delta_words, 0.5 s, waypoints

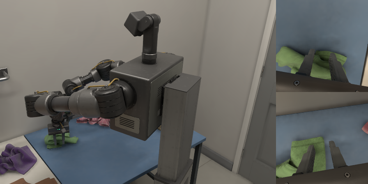R -431 909 1470, -25 94 23, 69 1 72, 32. L -413 914 1280, -5 100 6, -94 -2 -34, 32. Base. Camera 1755, 2 41 91, 100 -4 0

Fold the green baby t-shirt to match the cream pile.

R left 10 down 26 near 2 ccw 1 tipright 1 L left 4 down 24 away 8 ccw 3 tipright 1 B500500500
